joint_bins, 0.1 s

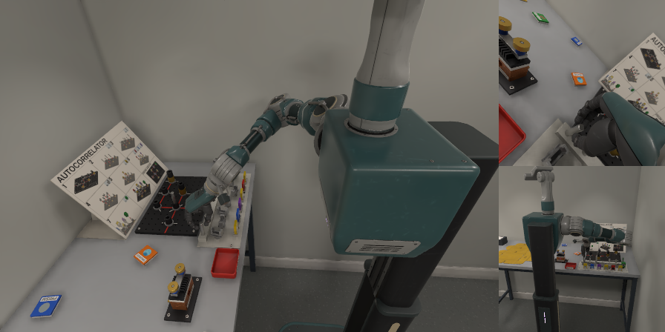R joints 49 67 -78 126 30 -55 59, 447 -172 71, 0 0 -100, 97 25 0, 14, tips 15 32 124, 24 63 125, 6 61 125, -10 41 66, -21 39 59. Torso joints 801. Base. Camera 207 386 698, 10 -81 -57, -99 -9 -5

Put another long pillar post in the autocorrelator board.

128 128 128 128 128 128 128 18 128 129 128 128 127 128 128 127 128 128 128 128 128 128 128 128 128 128 128
